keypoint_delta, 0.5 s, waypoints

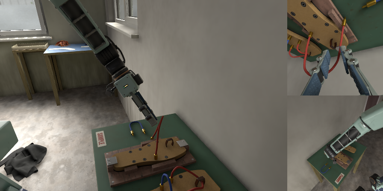R 28 360 536, 56 79 -25, 7 26 96, 28. Base. Camera 1251, 0 44 90, 100 0 0

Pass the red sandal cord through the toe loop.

R514487512467522505502498500 B500500500
